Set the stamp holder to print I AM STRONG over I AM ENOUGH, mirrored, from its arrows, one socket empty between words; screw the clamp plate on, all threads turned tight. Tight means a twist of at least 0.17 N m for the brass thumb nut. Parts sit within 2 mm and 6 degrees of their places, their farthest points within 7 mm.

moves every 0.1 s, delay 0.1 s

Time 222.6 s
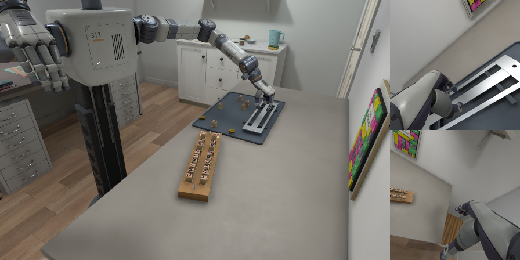C531 R423545378500600500573500431096t515488623i521606624m504606625r487607622l472604602e332536389 L587630526500600500412500547016t515475624i515431626m506457574r490460566l479461559e515551596

hold
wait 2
Lt500506501i501493501m500500506
Lt500518502i501482502m499496524
Lt500529500i504473500m498472544
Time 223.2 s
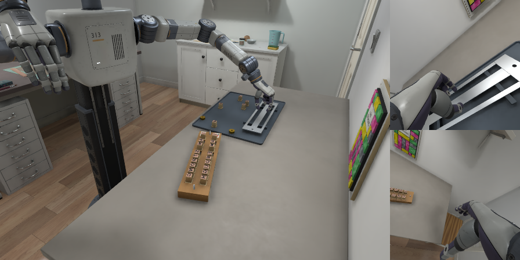C531 R423545378500600500573500431096t515488623i521606624m504606625r487607622l472604602e332536389 L587630526500600500412500547027t515482626i516423627m506457584r490460566l479461559e515551595

Lt500530498i507472498m497443542
Lt500520497i506481497m501451524
Li505491498m502468504
Lm502485499
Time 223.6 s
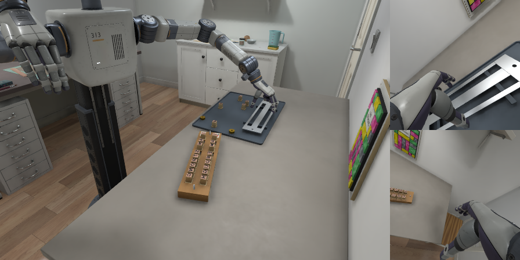C531 R423545378500600500573500431096t515488623i521606624m504606625r487607622l472604602e332536389 L587630526500600500412500547096t515511623i523394624m505402626r490460566l479461559e515551595

hold
L500501500
L500506501
L500511501
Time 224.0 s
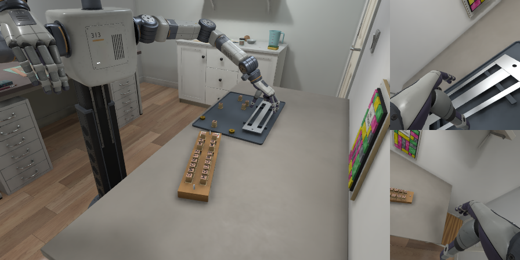C531 R423545378500600500573500431096t515488623i521606624m504606625r487607622l472604602e332536389 L587631526500600500412500547096t515512623i524394624m506394625r490460566l479461559e515551595

L500516501
L500517500
L500514500
L500508500
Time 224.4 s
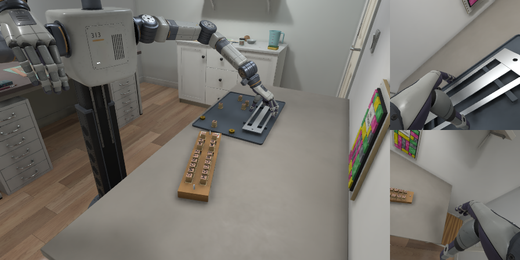C531 R423545378500600500573500431096t515488623i521606624m504606625r487607622l472604602e332536389 L587638526500600500412500547096t515512623i524394624m506394625r490460566l479461559e516553594

L500504500
hold
hold
Lt500496501i500508501m500505500
hold
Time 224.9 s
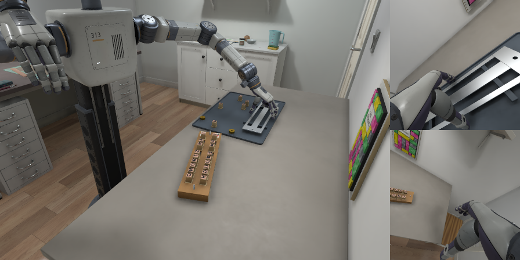C531 R423545378500600500573500431096t515488623i521606624m504606625r487607622l472604602e332536389 L587639526500600500412500547096t515512623i524395624m506394625r490460566l479461559e516554593

Lt500492501i500507500m500506500
Li500505500m501506500
Lt500495500i500506500m501506500
Lt500501500i500501500m500506500
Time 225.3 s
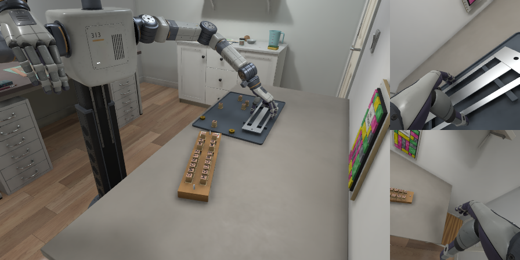C531 R423545378500600500573500431096t515488623i521606624m504606625r487607622l472604602e332536389 L587639526500600500412500547087t515505624i524404625m506402625r490460566l479461559e516554593

Lm500505500
Lt500496501i500503501m500501501
Lt500487502i499506501m500502501r500500499l500500499
Lt500480502i499509501m500506500r500500497l501500497
Lt501479501i499511500m500509499
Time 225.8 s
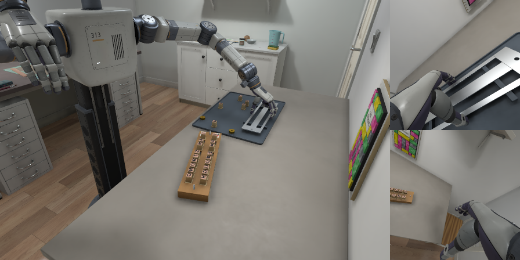C531 R423545378500600500573500431096t515488623i521606624m504606625r487607622l472604602e332536389 L587639526500600500412500547084t514504625i524405625m506405626r490460565l479461558e516554593

Lr500500497l501499497
Li499511501r500500497
Lr500500497l500500498
L500498500r500500497l500500498
L500495500
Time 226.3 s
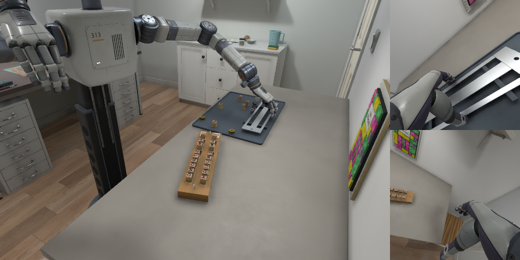C531 R423545378500600500573500431096t515488623i521606624m504606625r487607622l472604602e332536389 L587639526500600500412500547083t515503624i524406625m507405625r490460561l479460555e516554593

L500490500r500499497l500499498
L500484500
L500480500
L500481500i500511501r500499499l500499498
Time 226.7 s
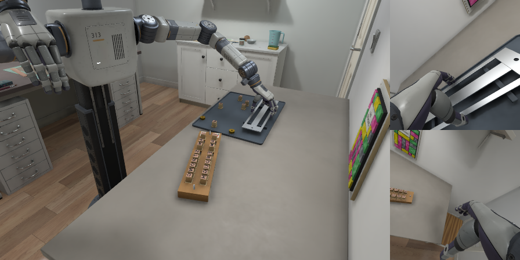C531 R423545378500600500573500431096t515488623i521606624m504606625r487607622l472604602e332536389 L587634526500600500412500547083t515503624i524406625m507405625r490459558l478459552e515552595

L500485500
hold
L500497500r499499499
hold
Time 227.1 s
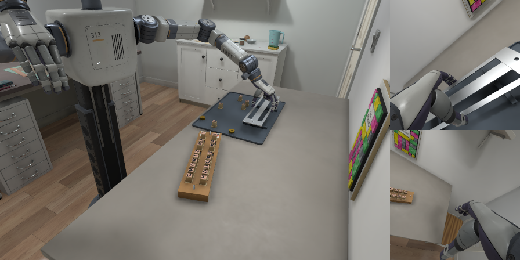C531 R423545378500600500573500431096t515488623i521606624m504606625r487607622l472604602e332536389 L587629526500600500412500547083t515503624i524406625m507405625r490458557l478458551e515551596

hold
hold
L498490497
L495482494
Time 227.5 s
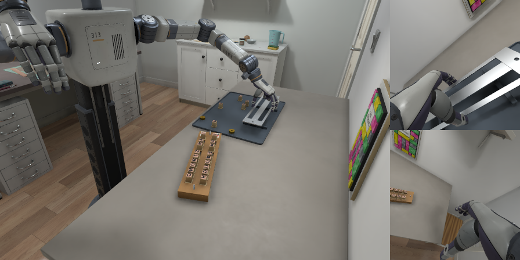C531 R423545378500600500573500431096t515488623i521606624m504606625r487607622l472604602e332536389 L587629526500600500412500547083t515503624i524406625m507405625r490458556l478458551e514550596

L488479485499499500500
L480483477499498500500
L473489468500497500500e505498494
L469494462500496500500
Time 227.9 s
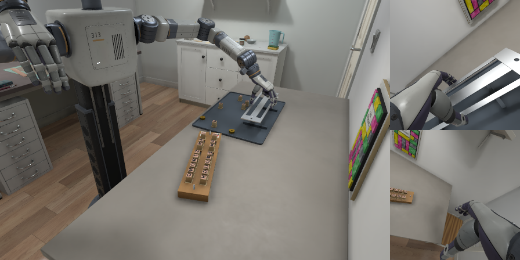C531 R423545378500600500573500431096t515488623i521606624m504606625r487607622l472604602e332536389 L580621519500600499411500545083t515503624i524406625m507405625r490458556l478458551e515549596

L468498459500496500500
L467501459500497500500
L466500459500497500500
L466499459500496501500
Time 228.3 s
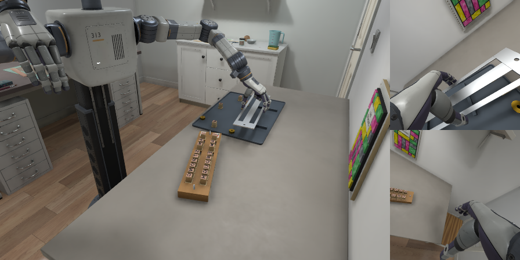C531 R423545378500600500573500431096t515488623i521606624m504606625r487607622l472604602e332536388 L567621502500600499409501541083t515503624i524406625m507405625r490458556l478458551e519553588

L466499459500496501500
L466500459500497500500e513510467
L466500459500497500500e513508463
L467499459500497500500
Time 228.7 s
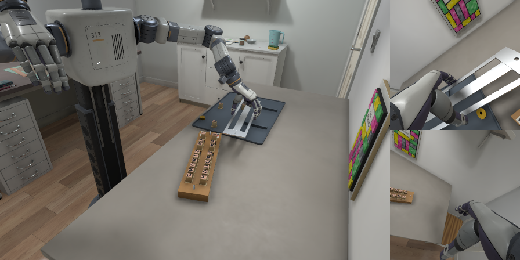C531 R423545378500600500573500431096t515488623i521606624m504606625r487607622l472604602e332536389 L552621484500600499406500535083t515503624i524406625m507405625r490458556l478458551e525557574

L467499460500496500500
L466499459500496500500
L467500459500497500500
L467500460500497501500e501511451
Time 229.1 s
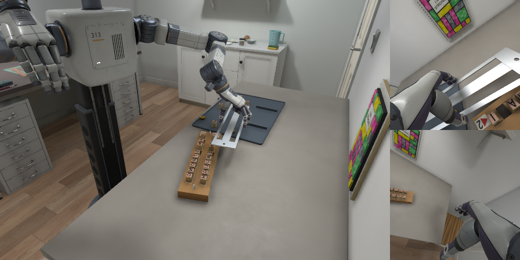C531 R423545378500600500573500431096t515488623i521606624m504606625r487607622l472604602e332536389 L538621467500600499405501530083t515503624i524406625m507405625r490458556l478458551e528563554

L466500460500496501500e499508449
L467499460500496500500e495509449
L467499460500497500500e491509449
L468500460500497500500e488508450
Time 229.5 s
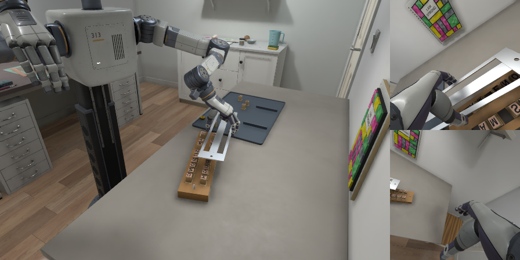C531 R423545378500600500573500431096t515488623i521606624m504606625r487607622l472604602e332536389 L523621449500600499403500525083t515503624i524406625m507405625r490458556l478458551e526567533

L470503463499497500500e486508454
L474507469499497499500e485508462
L482512479
L490514488500499500500
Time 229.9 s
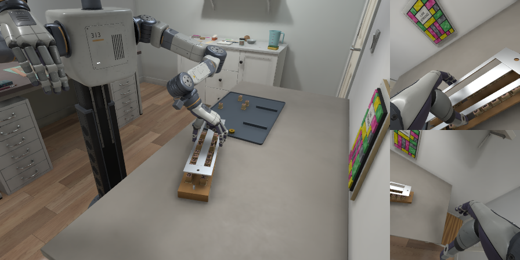C531 R423545378500600500573500431096t515488623i521606624m504606625r487607622l472604602e332536389 L511623435500600498402501520083t515503624i524406625m507405625r490458556l478458551e520571516

L496513496
L499507499
L500502500499500500500
hold
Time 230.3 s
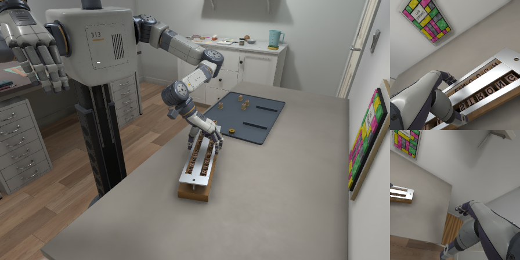C531 R423545378500600500573500431096t515488623i521606624m504606625r487607622l472604602e332536389 L510628433500600498402501520083t515503624i524406625m507405625r490458556l478458551e518573515

hold
hold
hold
L500501500
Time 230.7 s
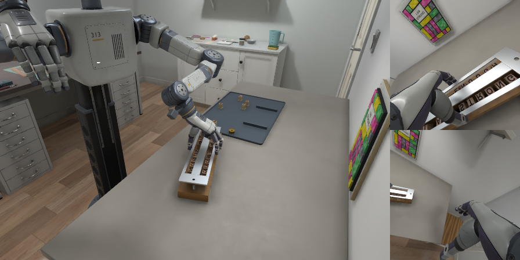C531 R423545378500600500573500431096t515488623i521606624m504606625r487607622l472604602e332536389 L509628433500600498402501520083t515503624i524406625m507405625r490458556l478458551e518573515

L500503500
L500505501
L500505501500499500500
L500505500
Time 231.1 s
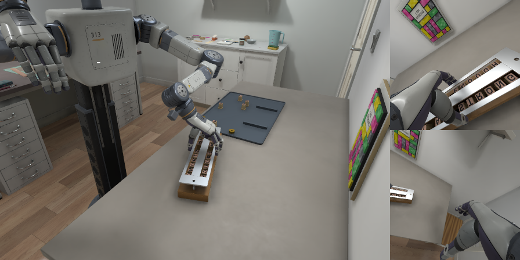C531 R423545378500600500573500431096t515488623i521606624m504606625r487607622l472604602e332536389 L510629433500600498402501520083t515503624i524406625m507405625r490458556l478458551e518574515

L499505500
L500506500
L500505500
L500505500
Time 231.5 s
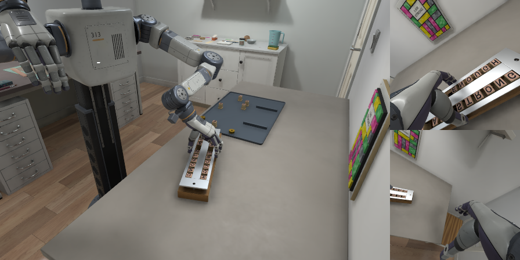C531 R423545378500600500573500431096t515488623i521606624m504606625r487607622l472604602e332536389 L510632433500600498402501519083t515503624i524406625m507405625r490458556l478458551e517575515

L500505500
L500505500
L500505500
L500506501
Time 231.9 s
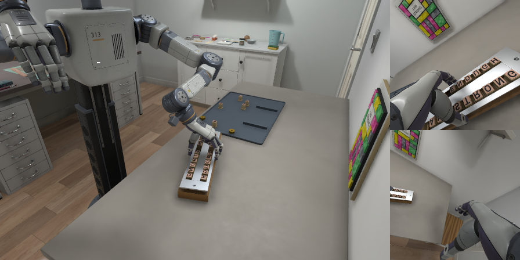C531 R423545378500600500573500431096t515488623i521606624m504606625r487607622l472604602e332536389 L510634433500600498402501519083t515503624i524406625m507405625r490458556l478458551e517576515

L500504501
hold
L500499500
hold
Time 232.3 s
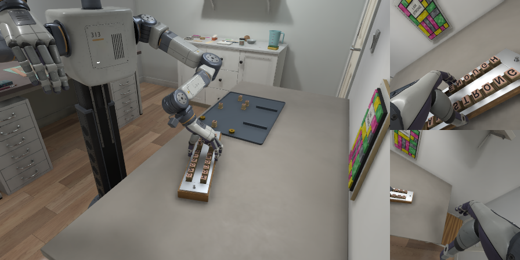C531 R423545378500600500573500431096t515488623i521606624m504606625r487607622l472604602e332536389 L510635433501600498402501519083t515503624i524406625m507405625r490458556l478458551e517577515

L500500500
hold
hold
hold
